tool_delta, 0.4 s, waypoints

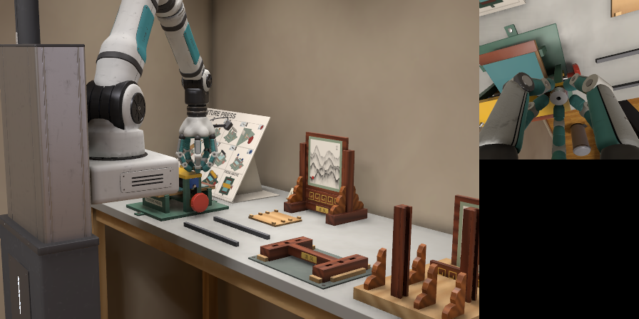R -124 353 1922, 0 100 -1, -52 -1 -86, 32, tips 0 -24 147, 22 -7 147, 14 20 147, -15 20 146, -23 -8 146. Base. Camera 494, 0 17 99, 100 0 0

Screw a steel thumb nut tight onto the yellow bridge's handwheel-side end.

R500500500500500502490t500505500i494502500m497496500r503496500l504502500 B500500500
